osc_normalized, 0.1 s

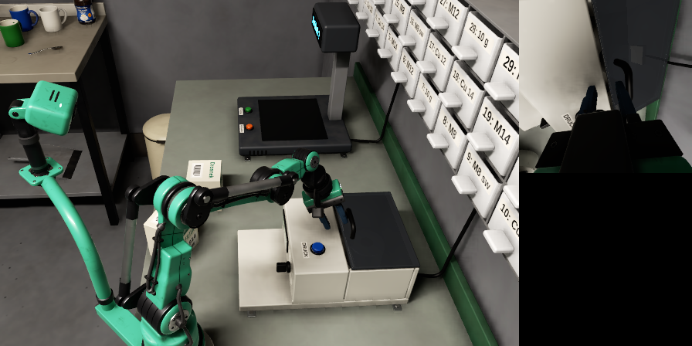R 393 -66 152, 29 -29 -91, 64 -65 41, 28. Camera -227 -406 847, 58 51 -64, 67 -74 0

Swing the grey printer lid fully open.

[0.010, -0.011, 0.008, -0.010, -0.009, 0.000, 0.27]
